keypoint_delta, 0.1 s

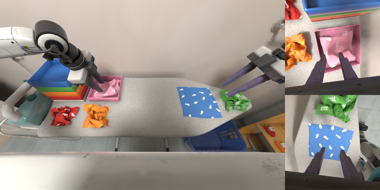R 382 334 267, -34 94 0, 0 0 -100, 45. L -213 368 314, 6 97 22, -1 -22 98, 39. Base. Head 0 55. Camera 1343, 0 82 57, 100 0 0

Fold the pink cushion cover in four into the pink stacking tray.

R500500500 L487481516514509475514496473 B500500500 E500500
